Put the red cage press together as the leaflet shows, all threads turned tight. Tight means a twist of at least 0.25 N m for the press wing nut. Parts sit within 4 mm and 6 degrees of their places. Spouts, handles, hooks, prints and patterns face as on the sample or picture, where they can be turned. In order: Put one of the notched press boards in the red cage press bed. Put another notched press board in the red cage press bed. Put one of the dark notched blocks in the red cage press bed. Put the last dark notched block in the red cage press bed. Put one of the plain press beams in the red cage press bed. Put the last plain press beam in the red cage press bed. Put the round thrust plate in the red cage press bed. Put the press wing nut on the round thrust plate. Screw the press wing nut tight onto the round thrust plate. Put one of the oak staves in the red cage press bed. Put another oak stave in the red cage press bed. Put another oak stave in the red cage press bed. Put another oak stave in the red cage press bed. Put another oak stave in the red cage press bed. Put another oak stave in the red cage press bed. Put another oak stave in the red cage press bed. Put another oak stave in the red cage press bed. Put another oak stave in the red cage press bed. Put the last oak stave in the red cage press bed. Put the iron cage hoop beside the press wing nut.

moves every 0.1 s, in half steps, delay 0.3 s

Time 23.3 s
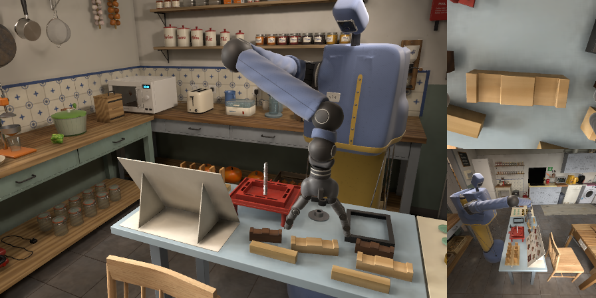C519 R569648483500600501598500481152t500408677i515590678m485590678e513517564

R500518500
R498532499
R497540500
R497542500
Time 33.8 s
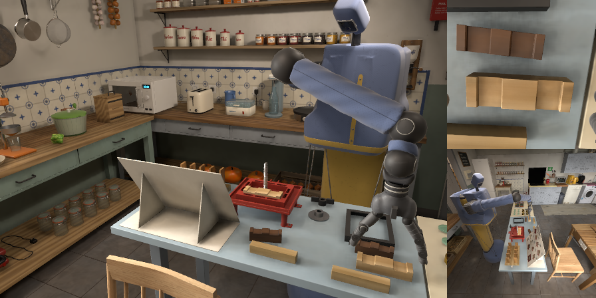C519 R613652457500600500591500458152t500408677i515590678m485590678e555527540

R502510504
hold
R502498501
hold
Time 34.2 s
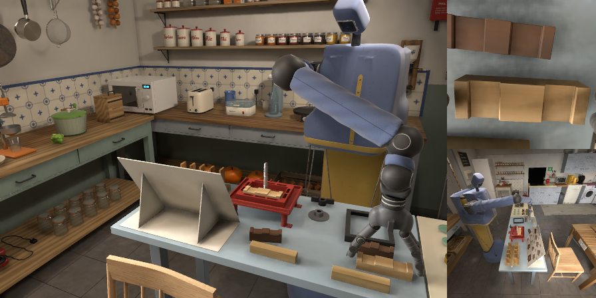C519 R612660456500600500591500458152t500408677i515590678m485590678e556532539

Rt500504500i500496500m500496500
Rt500512500i500488500m500488500
Ri500492500m500492500
Rt500506502i500496501m500496501
Rt500518506i500487505m500487505
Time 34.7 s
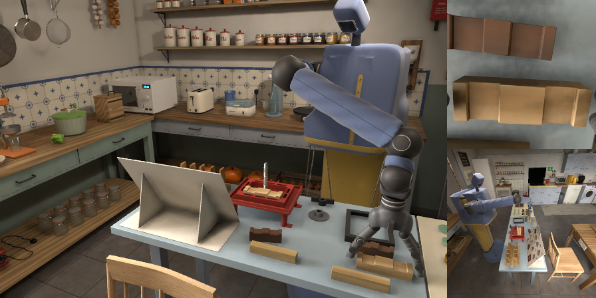C519 R613661456500600500591500458152t500409677i515589678m485589678e556532539

Rt500531507i500476506m500476506
Rt500533506i500474506m500474506
Rt500535504i500473504m500472504
R500496503
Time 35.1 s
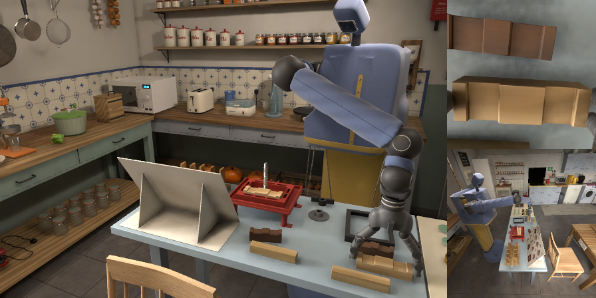C519 R613661456500600500591500458144t500416678i515583679m485583679e556532539

R500484503m500473504
R499464504
R496434515
R488414532
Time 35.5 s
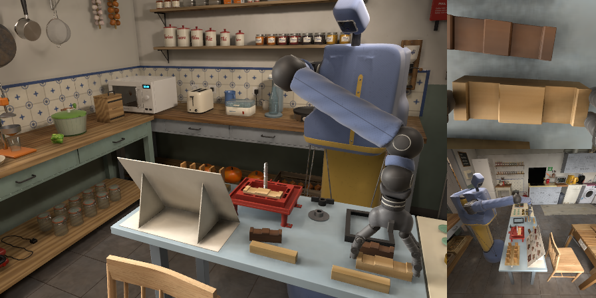C519 R613661456500600500591500458142t500417678i515582679m485582679e556532539

R474412562e438438536
R459426591e413440550
R451448610e402454556
R449468619e400470559
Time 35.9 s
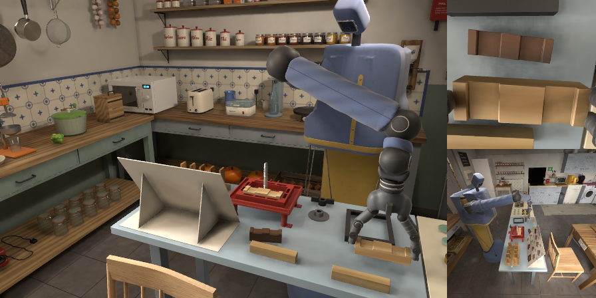C519 R611647461500600499591500458142t500417678i515582679m485582679e551524542

R447480621e403478562
R446482622e406482564
R449482622e411484568
R449482622e418486569
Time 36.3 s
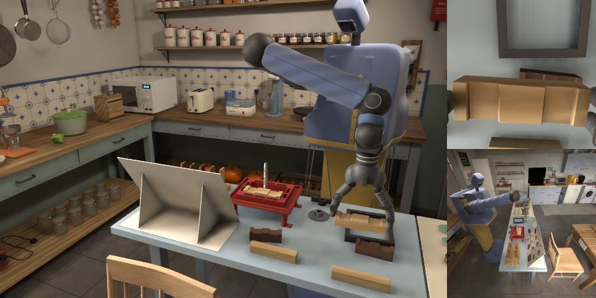C519 R601638484500600499591500458142t500417678i515582679m485582679e532513554

R449484622e418486575
R445482621e420486579
R440486617e422490583
R434488615e420494592
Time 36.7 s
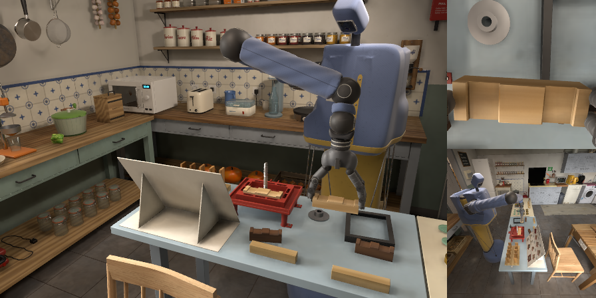C519 R590634509500600499591500458142t500417678i515582679m485582679e512509568

R427492611e422496599
R419492605e421498609
R413494599e426500615
R407498594e428508622
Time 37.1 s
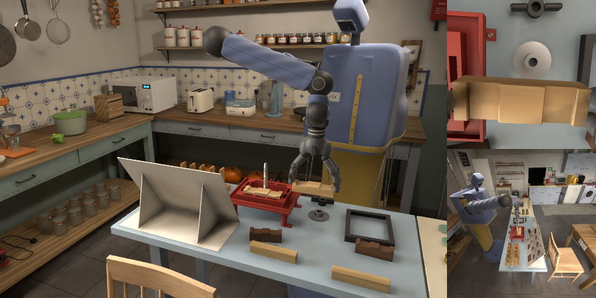C519 R576632533500600499591499458142t500417678i515582679m485582679e495505587

R407500581e435512620
R412504564e448514608
R423510535503500503500
R438514511
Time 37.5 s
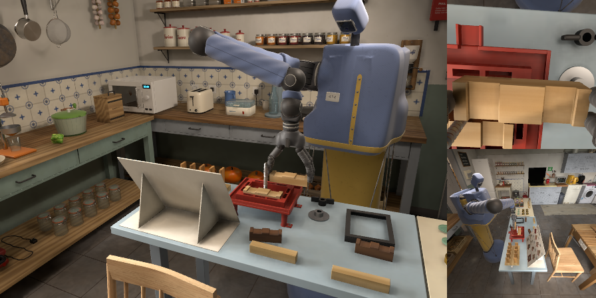C519 R558631554501600500591499458142t500417678i515582679m485582679e479505611

R461512493
R480508486
R495502490
hold
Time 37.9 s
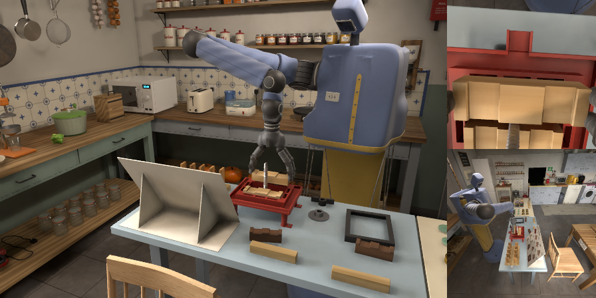C519 R542634560501600501591500458142t500417678i515582679m485582679e471508628

hold
hold
hold
R504498498
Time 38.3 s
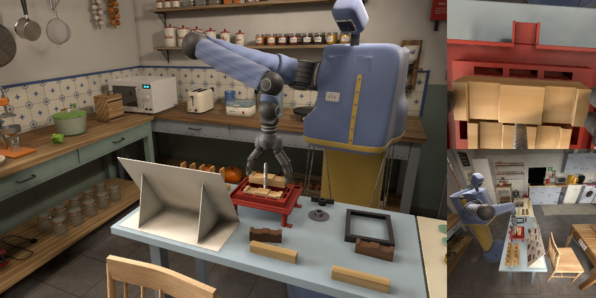C519 R540635559500600501591500458142t500417678i515582679m485582679e470509628

hold
R504496498
hold
hold
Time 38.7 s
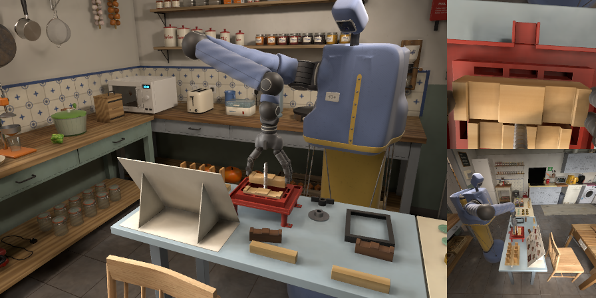C519 R541635558500600501591500458142t500417678i515582679m485582679e470509628

hold
R503506497
R501516493
R501526493
R500528497
R502524501e496518499
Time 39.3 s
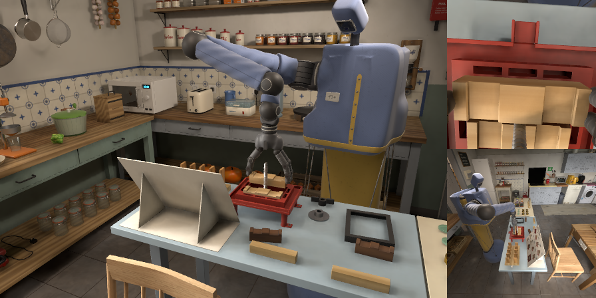C519 R541635558500600501591500458142t500417678i515582679m485582679e470510628

R503516503e496512502
R504506501e496510502
Re496506505
R503498500
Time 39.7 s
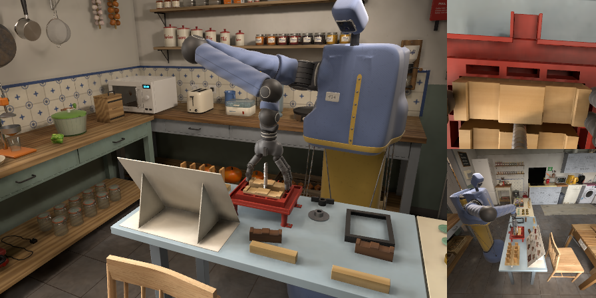C519 R540641557500600501591500458142t500417678i515582679m485582679e470514625

hold
R503498500500500500500t500525504i500480504m500479504
Rt500508502i500493502m500493502
Rt500499500i500501500m500501500
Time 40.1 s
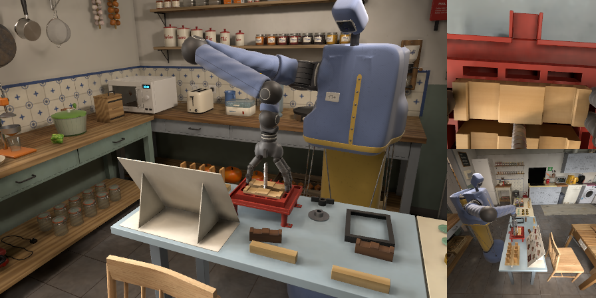C519 R540642557500600501591500458142t500417678i515582679m485582679e470514625

Rt500499500i500502500m500502500
Rt500498501i500504500m500504500
Rt500498501i500504500m500505500
Rt500495500i500505500m500508499
Rt500495499m500510498
